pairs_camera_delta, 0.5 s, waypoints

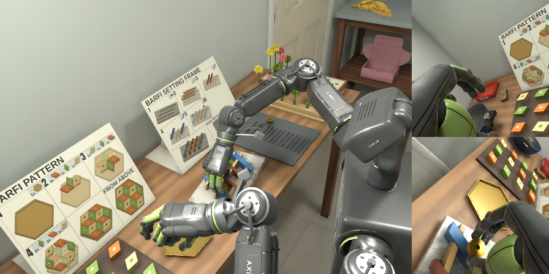R 52 155 1223, 7 80 59, -52 54 -66, 20, tips 15 29 124, 24 65 125, 6 64 125, -10 43 56, -22 42 51. L -81 209 793, -40 70 59, 90 42 12, 60, tips 15 -10 124, 24 -85 126, 6 -84 125, -10 -40 66, -22 -39 60. Base. Camera 932, -7 -80 -59

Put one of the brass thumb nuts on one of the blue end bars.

R: position x=+1 y=+5 z=+4 grip=-15 thumb thumb_x=+0 thumb_y=+12 thumb_z=-3 index index_x=+0 index_y=-3 index_z=-1 middle middle_x=+0 middle_y=-9 middle_z=-4 ring ring_x=+0 ring_y=+0 ring_z=+0 little little_x=+1 little_y=-1 little_z=+1 | L: grip=-1 thumb thumb_x=+0 thumb_y=+0 thumb_z=+0 index index_x=+0 index_y=+0 index_z=+0 middle middle_x=+0 middle_y=-1 middle_z=+0 ring ring_x=+0 ring_y=+0 ring_z=+0 little little_x=+0 little_y=+0 little_z=+0 | base forward=+0 left=+0 turn_left=+0.0
